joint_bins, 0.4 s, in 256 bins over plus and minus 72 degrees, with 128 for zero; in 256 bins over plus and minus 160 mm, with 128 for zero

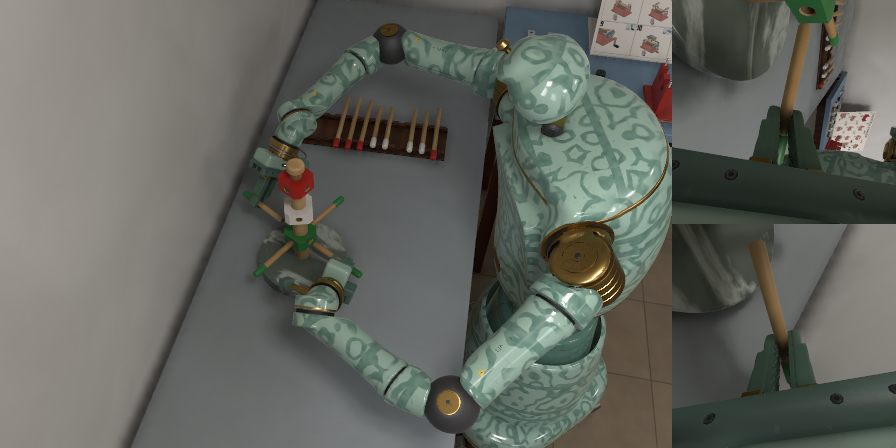R joints 103 41 -101 85 -98 39 -99, 691 -151 101, 48 50 -72, 56 46 69, 10. L joints 74 36 -68 88 -79 81 -20, 503 41 102, -31 -82 -47, -35 -36 86, 10. Torso joints 195. Base. Camera 555 852 1232, -3 -63 -77, -100 5 -1

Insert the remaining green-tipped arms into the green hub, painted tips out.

128 127 127 131 123 125 128 0 128 128 128 128 128 128 128 0 128 128 128 128
